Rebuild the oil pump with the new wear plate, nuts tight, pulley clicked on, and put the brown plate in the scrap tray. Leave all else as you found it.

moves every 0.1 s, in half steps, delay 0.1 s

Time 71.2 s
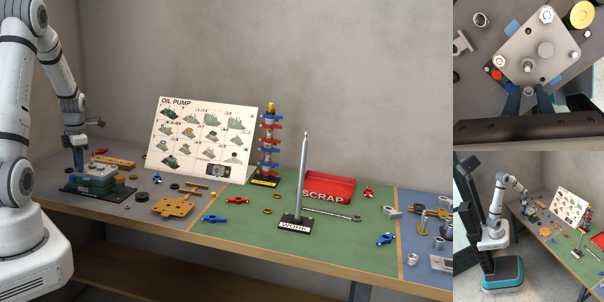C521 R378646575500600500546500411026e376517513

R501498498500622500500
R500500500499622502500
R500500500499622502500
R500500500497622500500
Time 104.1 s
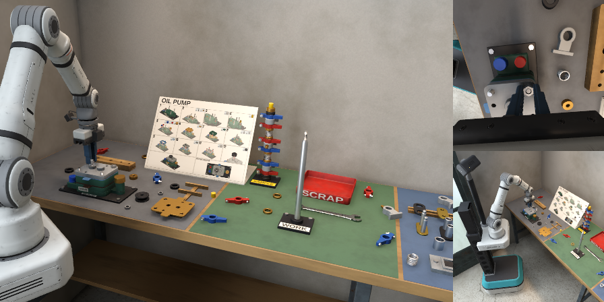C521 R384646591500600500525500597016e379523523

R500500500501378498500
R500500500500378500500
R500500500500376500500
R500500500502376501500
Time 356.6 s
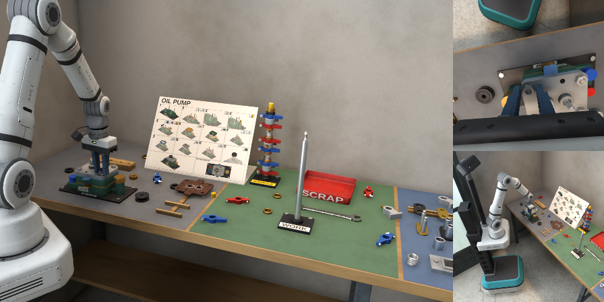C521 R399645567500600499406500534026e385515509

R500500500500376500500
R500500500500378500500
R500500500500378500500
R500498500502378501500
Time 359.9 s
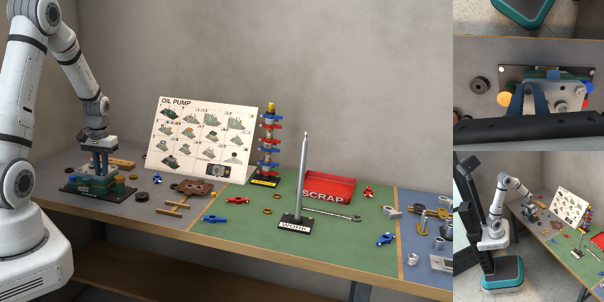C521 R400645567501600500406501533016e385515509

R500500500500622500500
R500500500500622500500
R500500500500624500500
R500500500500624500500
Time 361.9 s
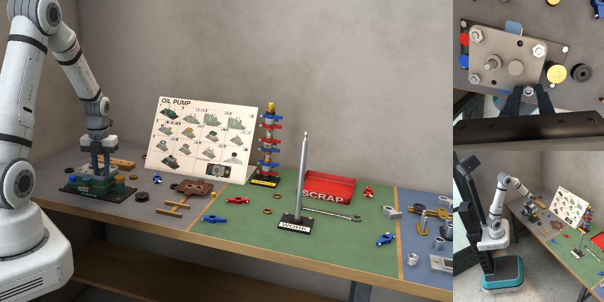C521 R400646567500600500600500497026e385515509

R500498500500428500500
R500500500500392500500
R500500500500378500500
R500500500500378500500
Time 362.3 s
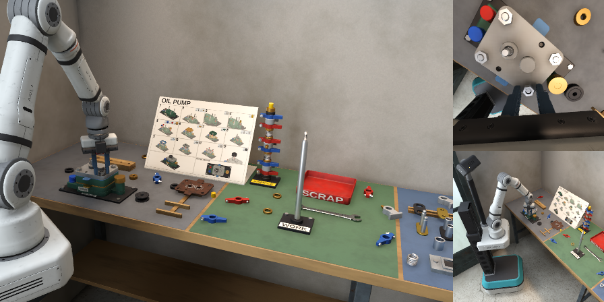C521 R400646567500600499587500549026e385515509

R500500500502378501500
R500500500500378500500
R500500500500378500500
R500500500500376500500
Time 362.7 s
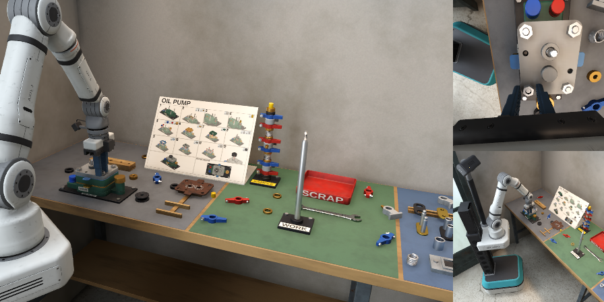C521 R400646567501600500519500598026e385515509

R500500500500376500500
R500498500500378500500
R498498499500378500500
R500500500500378500500
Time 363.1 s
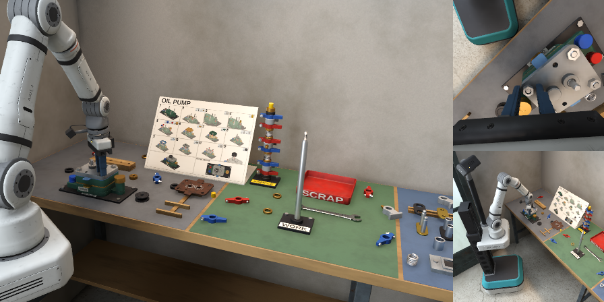C521 R399646567500600500437500578026e385515509

R500500500500378500500
R500500500500378500500
R500500500500378500500
R500500500500376500500
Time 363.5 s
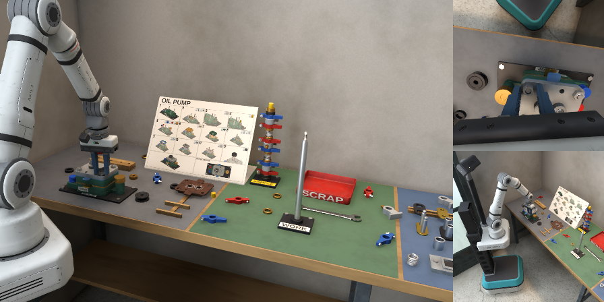C521 R399646567500600500400500502026e385515509

R500500500500376500500
R500500500501378498500
R500498500501378498500
R500498500500378500500
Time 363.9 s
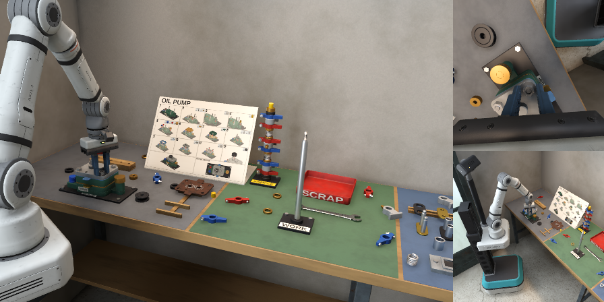C521 R399646567500600500435500424026e385515509

R500500500500378500500
R500500500500378500500
R500500500500378500500
R500500500500404500500
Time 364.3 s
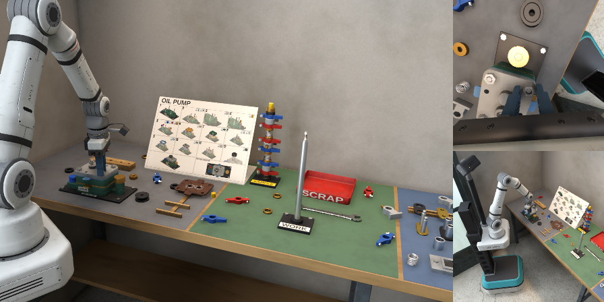C521 R399646567500600500516500401026e385515509

R501500498500450500500
hold
R500500500500498500500
R500500500
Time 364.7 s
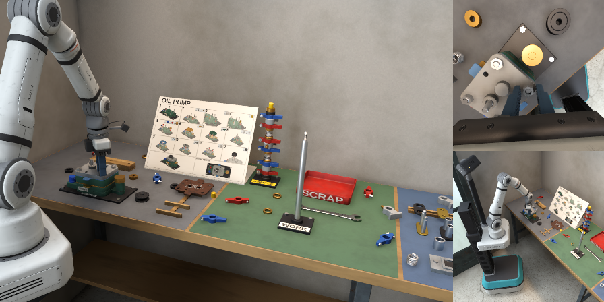C521 R400646567500600500547499412026e385515509

hold
R500498500500500500474
hold
hold
hold
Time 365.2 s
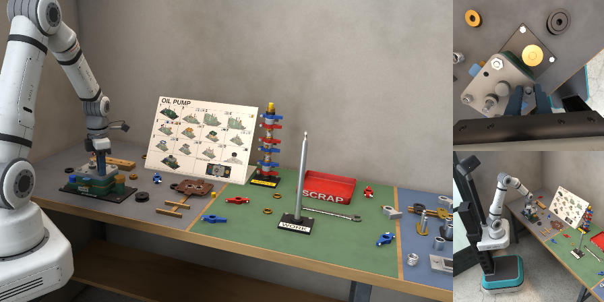C521 R400646567500600499548499412017e385515509

hold
hold
R500500500500526500500
R500500500500574500500
R500500500500608500500
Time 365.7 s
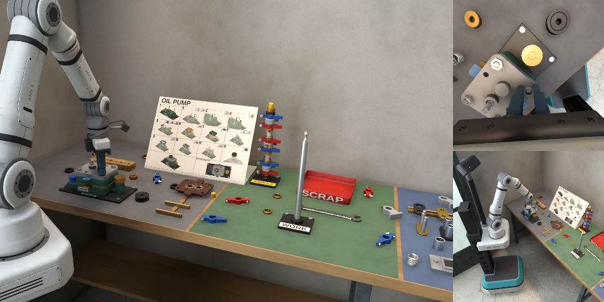C521 R400646567500600499542499409016e385515509

R500500500500620500500
R500500500500622500500
R500500500500624500500
R500500500500622500500
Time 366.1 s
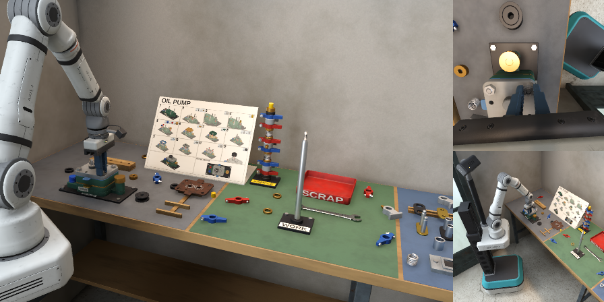C521 R400646567500600500463500407016e385515509

R500500500500622500500
R500500500500622500500
R500500500500624500500
R500500500500624500500
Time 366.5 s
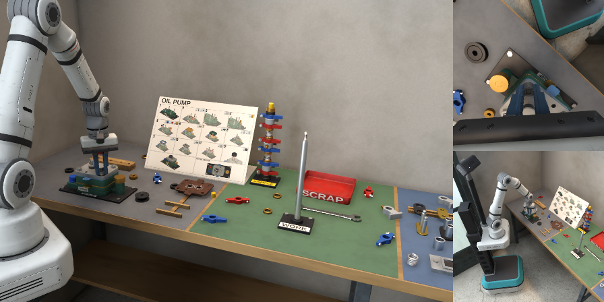C521 R400646567500600500405500468016e385515509

R500500500500622500500
R500500500500622500500
R500500500500622500500
R500500500500622500500
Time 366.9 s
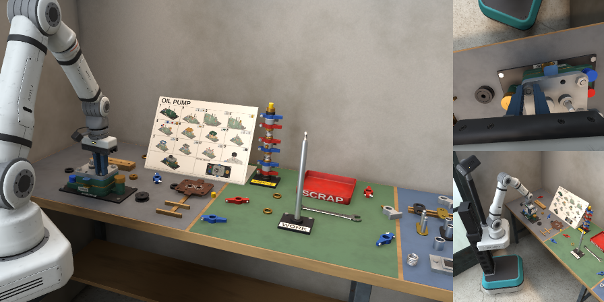C521 R399646567500600500415500552016e385515509

R500500500500622500500
R500500500500624500500
R500500500500624500500
R500500500500622500500
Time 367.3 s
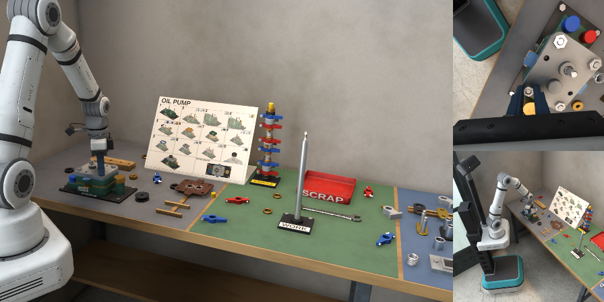C521 R399646567501600500485500599016e385515509

R500500500500622500500
R500500500500622500500
R500500500500622500500
R500500500500624500500
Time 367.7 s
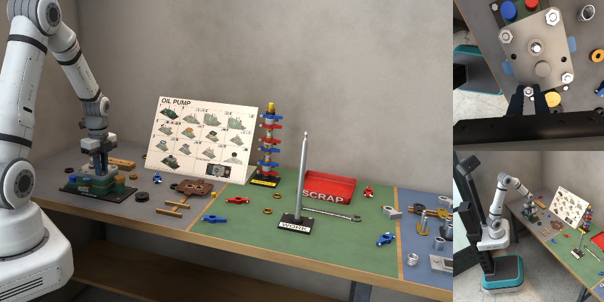C521 R399646567501600500566500575016e385515509

R500500500500624500500
R500500500500596500500
R500500500500550500500
hold
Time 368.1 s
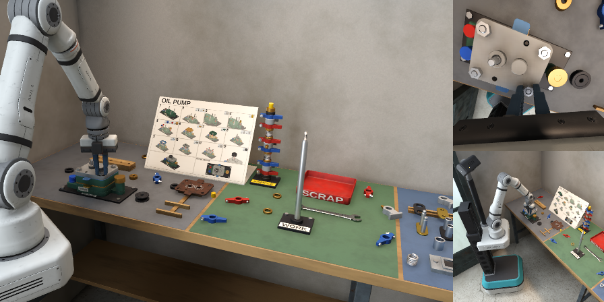C521 R399646567500600499600500503016e385515509

hold
hold
R500500500500500500510
hold
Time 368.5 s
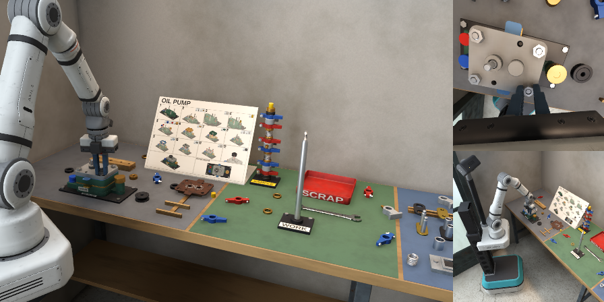C521 R400646567500600499600500497016e385515509

hold
hold
R500500500502474501500
R500500500502428501500
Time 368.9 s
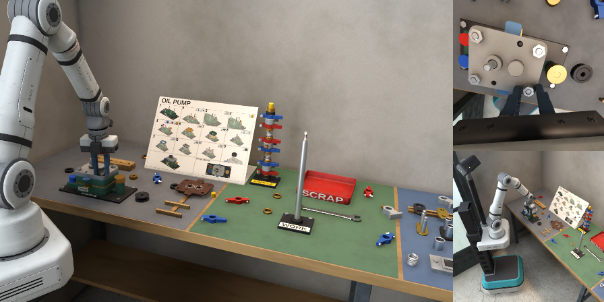C521 R399646567500600500600500498026e385515509

R501500498500392500500
R498500499500378500500
R498500499500376500500
R500498500500378500500
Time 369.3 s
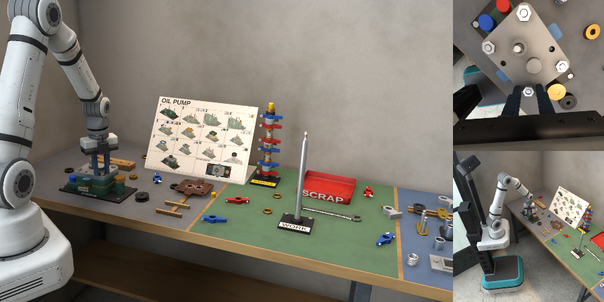C521 R399646567500600500575500567026e385515509

R500498500500378500500
R500500500500378500500
R500500500500378500500
R500500500500378500500
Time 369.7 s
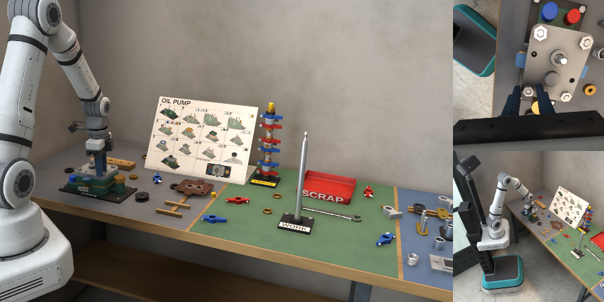C521 R399646567500600500497500600026e385515509

R500500500500378500500
R500500500500376500500
R500500500500376500500
R500500500500378500500
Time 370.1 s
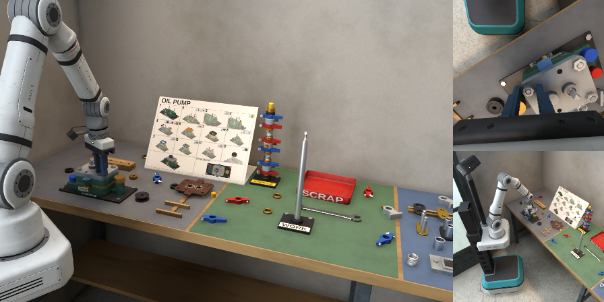C521 R399646567500600500421500562026e385515509

R500500500500378500500
R500498500500378500500
R500498500500378500500
R500500500500378500500
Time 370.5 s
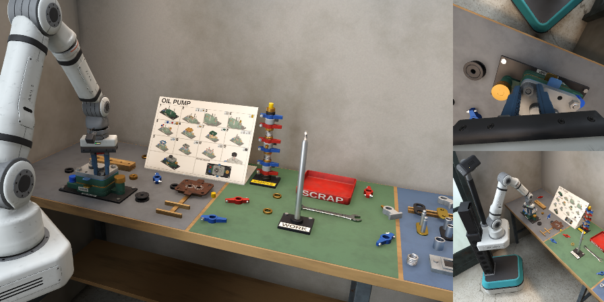C521 R399646567500600499402500480026e385515509

R500500500500378500500
R500500500500376500500
R500498500502376501500
R500500500502378501500
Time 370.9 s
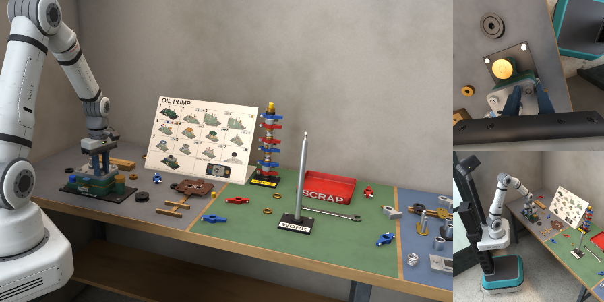C521 R399646567500600499453500412026e385515509

R501500498500378500500
R501500498501378498500
R500500500500404500500
R500500500500450500500
